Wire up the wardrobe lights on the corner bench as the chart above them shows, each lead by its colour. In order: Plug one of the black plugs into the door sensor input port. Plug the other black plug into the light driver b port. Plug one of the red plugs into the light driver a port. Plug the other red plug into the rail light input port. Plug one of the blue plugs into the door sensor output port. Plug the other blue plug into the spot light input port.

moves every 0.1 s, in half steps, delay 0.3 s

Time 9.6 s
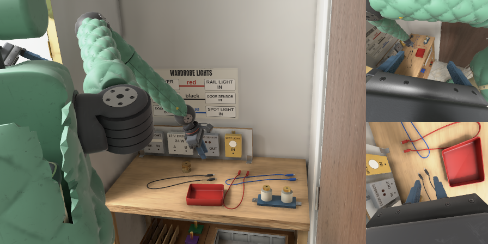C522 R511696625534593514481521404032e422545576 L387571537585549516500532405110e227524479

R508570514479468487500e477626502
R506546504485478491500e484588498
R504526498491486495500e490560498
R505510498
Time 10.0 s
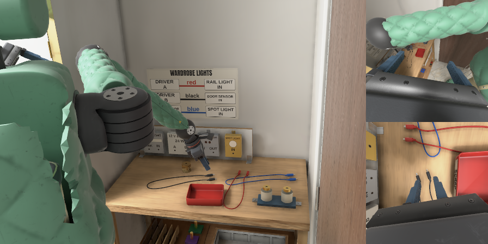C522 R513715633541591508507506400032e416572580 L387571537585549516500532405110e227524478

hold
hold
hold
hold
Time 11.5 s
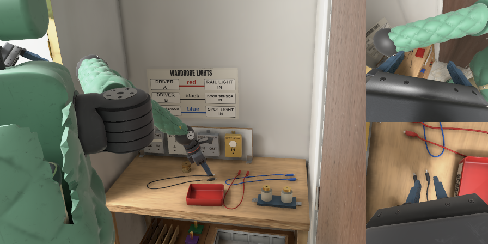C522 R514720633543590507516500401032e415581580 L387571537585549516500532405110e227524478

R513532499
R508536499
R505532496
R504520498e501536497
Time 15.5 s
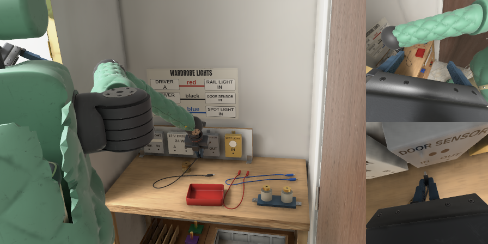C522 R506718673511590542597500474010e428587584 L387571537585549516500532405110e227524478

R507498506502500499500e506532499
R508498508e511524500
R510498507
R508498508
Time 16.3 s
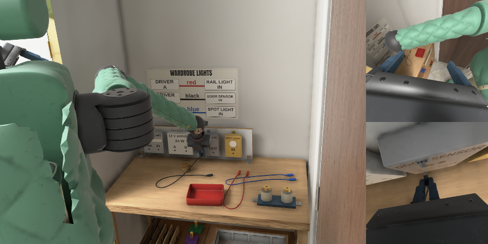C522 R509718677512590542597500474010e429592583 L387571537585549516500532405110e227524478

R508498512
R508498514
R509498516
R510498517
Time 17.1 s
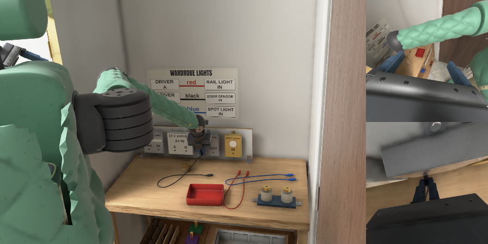C522 R509718679511590541597500474010e431594584 L387571537585549516500532405110e227524479

R504498498
hold
hold
R504498498504500500500
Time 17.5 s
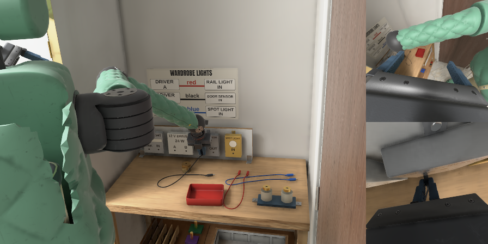C522 R509718679511590541597500474010e430594584 L387571537585549516500532405110e227524479

R503498497
hold
hold
R503498497500500500510
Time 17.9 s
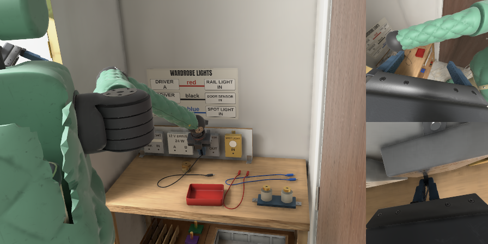C522 R509718679511590543597500474010e430594584 L387571537585549516500532405110e227524478

hold
hold
hold
R499494494500500500512
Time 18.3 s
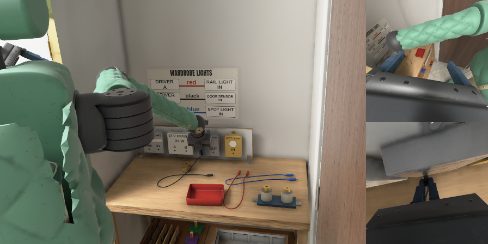C522 R509718679511590543597500474016e430594584 L387571537585549516500532405110e227524478

R499486487
R495470474500502500500
R490452454500504500500 L503498497
R491448441498514501500e461458491
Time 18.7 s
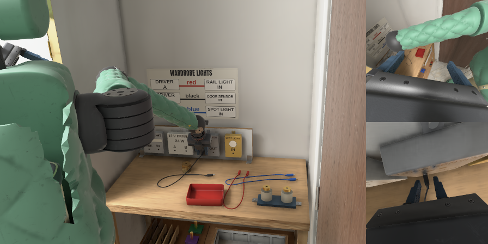C522 R509718678511590543597500474032e430593584 L387571537585549516500532405110e227524478

R500460436496528502500e465466489
R507480438495544502500e475482494
R511498442495552502500
R516508447494558505500
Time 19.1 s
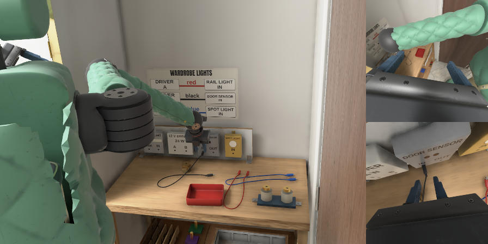C522 R507709669514590542595500468032e422585582 L387571537585549516500532405110e226524478

R514508448494558505500
R511506447495558504500
R510506445495558504500
R510506445496560506500e478544490
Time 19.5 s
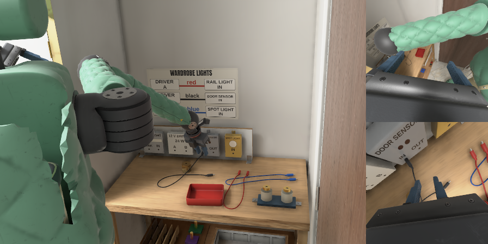C522 R509709659524592532580500440032e416581580 L387571537585549516500532405110e227524479

R510510449496560506500e489550494
R509522461498558505500e496558495
R506542473498556505500e505574498
R504544485498544505500e513568499
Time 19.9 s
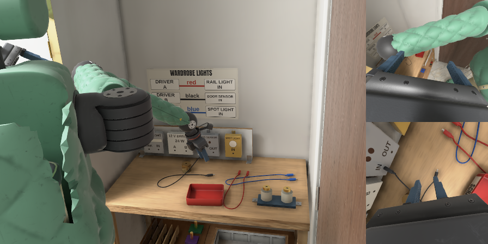C522 R511711647532594515544500410032e410586578 L387571537585549516500532405110e227524478

R503534492500528504500e516552502
R503516497501516502500
R502506495
hold
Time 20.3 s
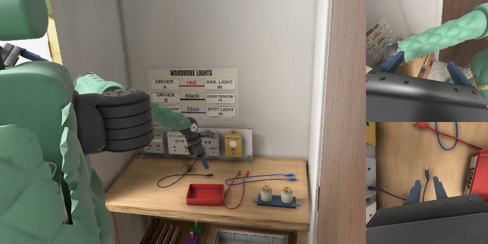C522 R512718643532595502510499401032e410596577 L387571537585549516500532405110e227524479

hold
hold
R504502500
R506506499
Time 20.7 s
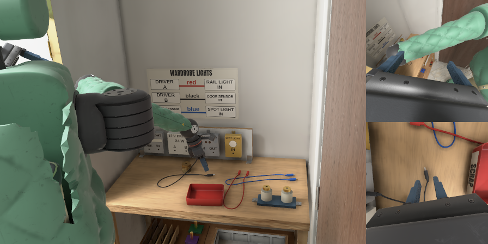C522 R512720643531595501506499400032e411598577 L387571537585549516500532405110e227524478

R513514499501500502500
R515522500
R514532498
R510538498
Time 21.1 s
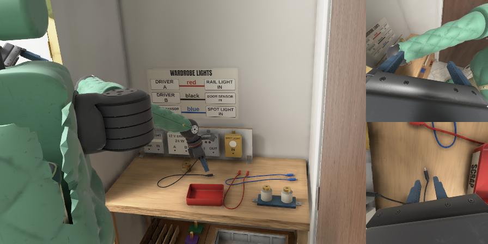C522 R512721643531595501506499400032e411599577 L387571537585549516500532405110e227524479

R505530498e521532502
R504520498e519524503
R501506497e512518501
R503502497e505520498
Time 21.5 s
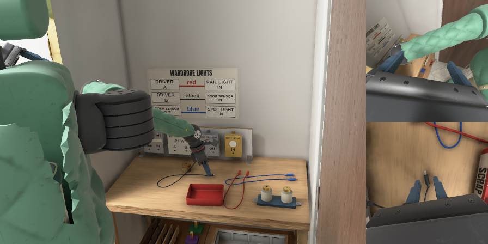C522 R515728643531595501506500400032e415603578 L387571537585549516500532405110e227524478

hold
R504498498500500500468
hold
hold
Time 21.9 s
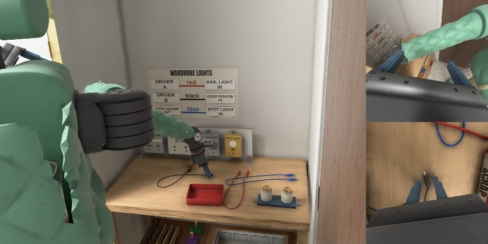C522 R515730643531595501506500400032e416604578 L387571537585549516500532405110e227524478

hold
R501498497
hold
hold
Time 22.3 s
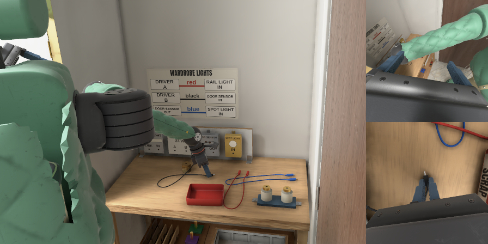C522 R515730643531595501506500400010e416605578 L387571537585549516500532405110e227524478

hold
R504486498
R502472499
R498446501503494501500
R493428503501488502500e485460500
R478426519500474500500e482452499
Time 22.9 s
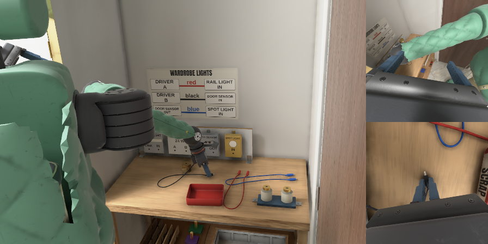C522 R515729643531595501506500400010e416604578 L387571537585549516500532405110e227524478

R464444532500458500500
R450470544500448500500
R446488550500446500500
R439496554500444500500e495492498
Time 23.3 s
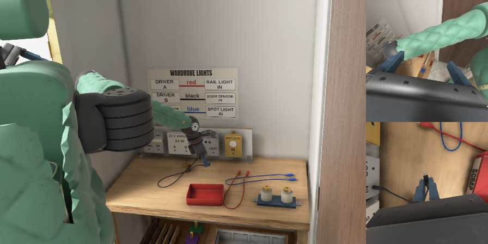C522 R511716646530595506519500402010e412594578 L387571537585549516500532405110e227524478

R439496554501444502500e503488501
R436496553501444502500e509492505
R438498552501444502500e511498504
R444498551500444500500e516504506
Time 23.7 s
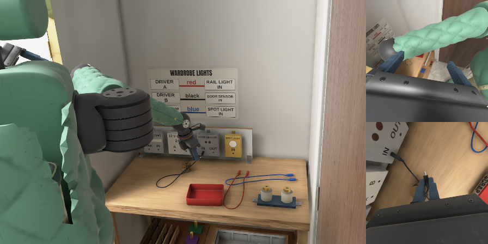C522 R499713656526595517555500416010e409588577 L387571537585549516500532405110e227524479

R452502554500444500500
R473516553501446502500
R492526556501450502500
R505524541501464502500
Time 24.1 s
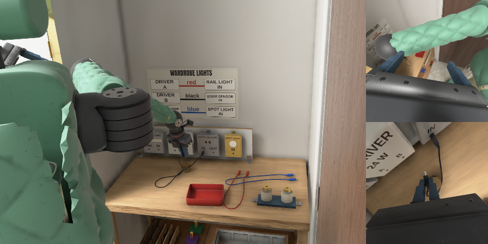C522 R487713668518595525583500444010e410584578 L387571537585549516500532405110e227523478

R506514524501480502500
R506502508503492501500e522522505
Re515520504
R500494496
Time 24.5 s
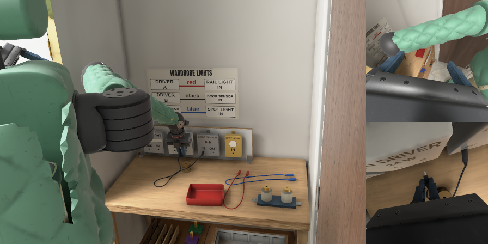C522 R484718678508595529596500472010e418588581 L387571537585549516500532405110e227523479

R500496496500500500500
hold
hold
R506500499
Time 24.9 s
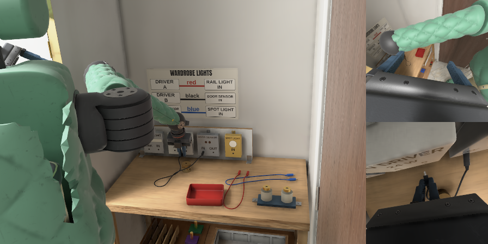C522 R484718678508595530596501474010e420587581 L387571537585549516500532405110e226524478

hold
hold
hold
R503496497
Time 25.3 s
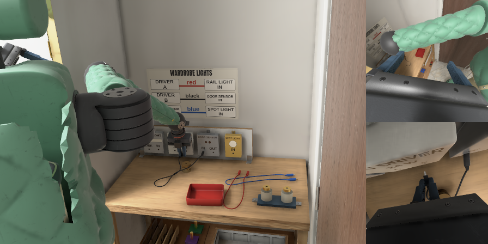C522 R485719679508595530597501474010e420588581 L387571537585549516500532405110e227523479

R506498499
R511498504
R511498506
R511498506
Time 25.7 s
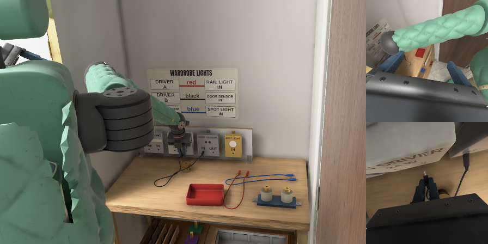C522 R485719679508595530597500474010e420588581 L387571537585549516500532405110e227524478

R510498507
R508496508
R506494508
R506496508
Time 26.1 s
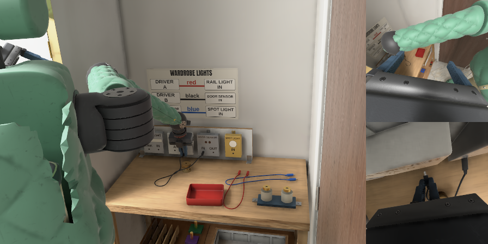C522 R486719680508595530597500474010e422589582 L387571537585549516500532405110e227524479

R506496508
R506498508
R507498510
R507498510
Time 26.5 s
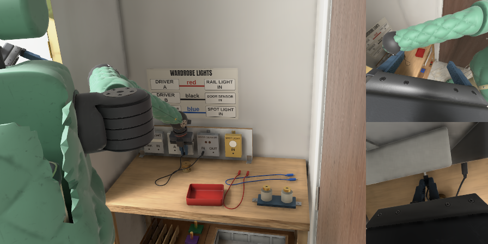C522 R487719682508595530597500474010e423590582 L387571537585549516500532405110e227524478

R507498510
R508498512
R508498512
R508498512e520524504
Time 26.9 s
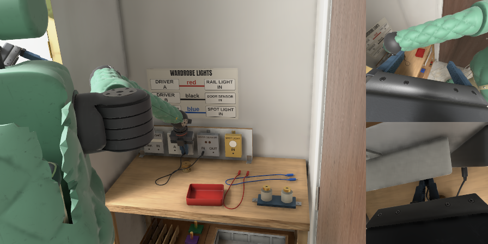C522 R487719684507595529597501474010e425592582 L387571537585549516500532405110e227524479

R508498512e520524504
R508498514e519522503
R504500498500500500500e506518499
R504498498502500499500e503518501 L504500500
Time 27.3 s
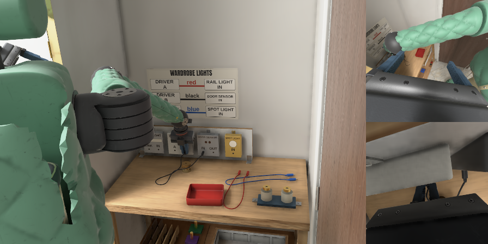C522 R488719685507596528597501474010e426593583 L387571537585549516500532405110e227524479

hold
hold
hold
hold
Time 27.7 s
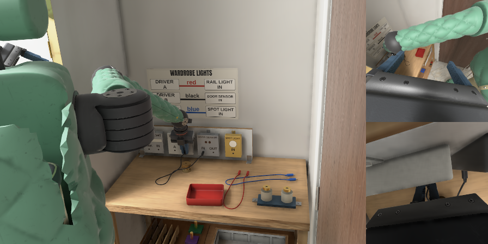C522 R488719685507596528597501474010e426592583 L387571537585549516500532405110e227524479

R504498498504500500500
R503498497
hold
hold
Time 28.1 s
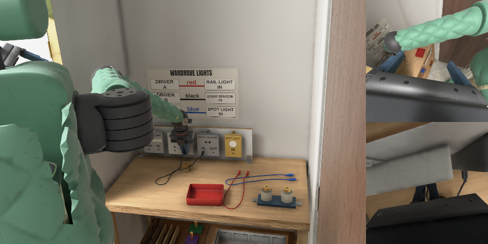C522 R488719685507596528597501474010e426592583 L387571537585549516500532405110e227524478

R503498497500500500510
hold
hold
hold
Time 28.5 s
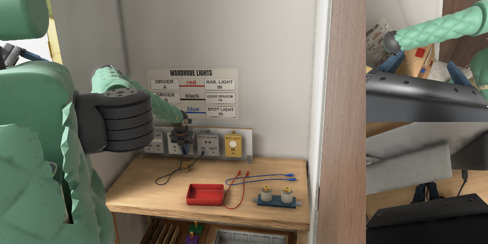C522 R488719685507595530597501474010e426591583 L387571537585549516500532405110e227524478

R501492493500500500511
R499486487
R497470473
R498452455
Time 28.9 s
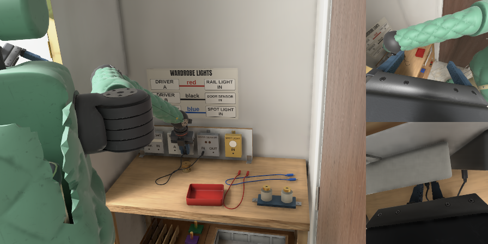C522 R488719684507595530597501474030e426591583 L387571537585549516500532405110e227524478

R515446441504500498500
R546456436506500499500e502454499
R574478436508500499500e518486505
R598492441510502498500e526512508
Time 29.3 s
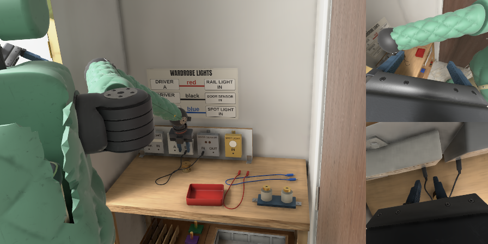C522 R487712678507595530597501474031e421585582 L387571537585549516500532405110e226524478

R603508445510502498500
R609502449511502495500
R605504446511500495500
R602502444512500497500e527552507 Le498516510
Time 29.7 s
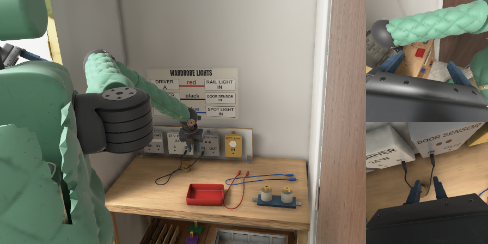C522 R502708666509593536596501473031e422577582 L387571537585549516500532405110e227524479

R606500442514502496500e529558507
R599502447512502497500
R604500449512502497500
R609506445512500497500e559544509
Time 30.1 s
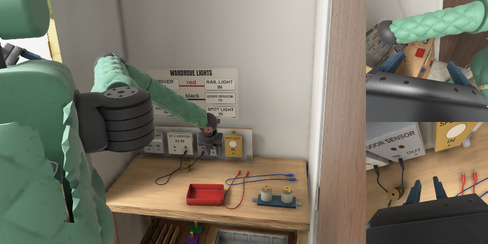C522 R524709656512589544596501473031e429581584 L387571537585549516500532405110e226524478

R602508448511500495500e558542507
R596510451511502495500e562542505
R573518463514502496500e547546501
R548536474512502497500e534556498
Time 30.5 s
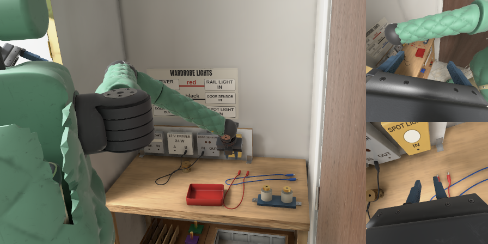C522 R545710645514585551596500473031e438589586 L387571537585549516500532405110e227524478

R521540488510500498500e520556496
R508530494e511540495
R501518497504500498500e507528497
hold
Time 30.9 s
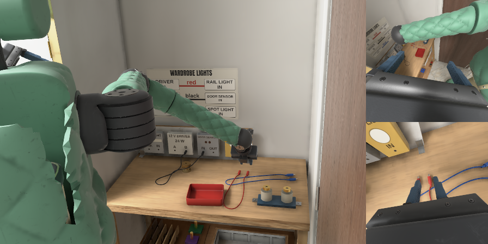C522 R558716639517580557596500471031e447598586 L388571537585550516500532405110e226524478

hold
hold
hold
hold
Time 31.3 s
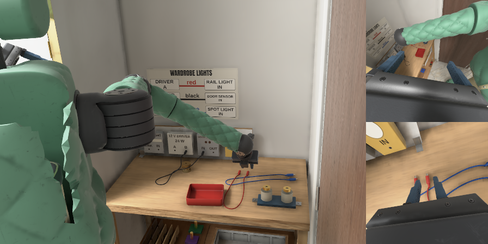C522 R559719639518579559596500472031e449603586 L387571537585549516500532405110e226524478

R497496499
hold
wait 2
R502500499
R503506501
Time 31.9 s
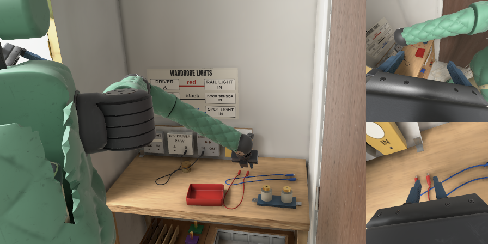C522 R558719639518579559596500472031e448602586 L387571537585549516500532405110e226524478

R505516506
R508526512500502500500
R507534510e518530496
R503540507e523532497
